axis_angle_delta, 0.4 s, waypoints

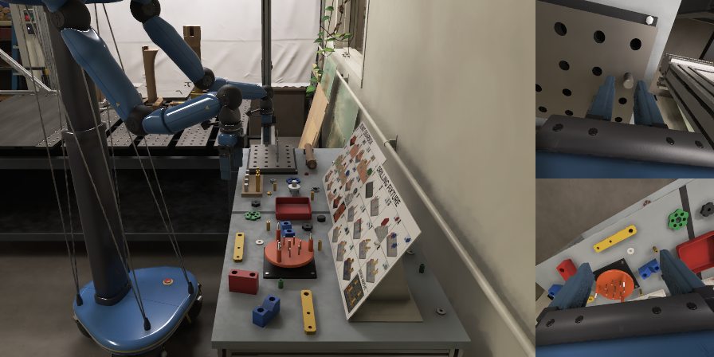R 586 -227 257, 0 0 -100, 0 100 0, 94. L 456 579 75, 0 0 -100, -28 96 0, 30. Base. Camera 1051 -1412 798, -26 87 -41, 96 28 0

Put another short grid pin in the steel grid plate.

right position: 0.0 -0.1 0.0; rotation: 0.74 -0.67 0.02 0.1
left position: 0.8 -16.0 2.5; rotation: -0.38 0.82 -0.42 0.2
base: 0.0 0.0 0.0
